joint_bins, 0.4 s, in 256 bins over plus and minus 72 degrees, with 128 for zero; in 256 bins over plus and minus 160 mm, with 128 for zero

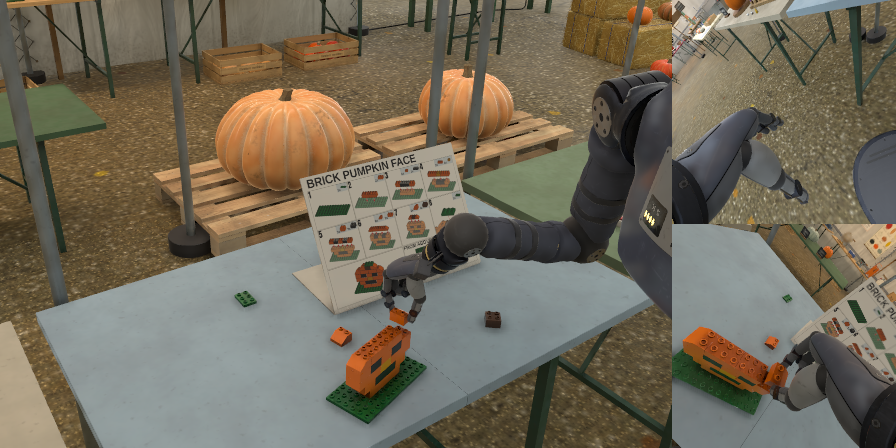R joints -10 24 -12 127 -12 -95 62, 392 -301 931, 0 0 -100, 71 -71 0, 15, tips 15 25 124, 16 65 125, 7 45 62, -10 43 56, -22 42 51. L joints -60 6 5 136 6 -43 6, 186 249 865, -6 -2 -100, -100 -6 6, 96, tips 15 12 123, 21 -106 124, 4 -106 125, -13 -107 122, -28 -104 102. Torso joints 839. Base. Camera 638 711 1676, -10 -87 -48, -99 11 2

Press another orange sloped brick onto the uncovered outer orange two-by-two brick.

125 128 130 126 130 133 130 1 128 128 128 128 128 128 128 128 128 128 128 128 128 128 128 128 128 128 128 128 128 128 255 128 128 128 128 128 128 128 128 128 128 128 128 128 128 128 128 128 128 128
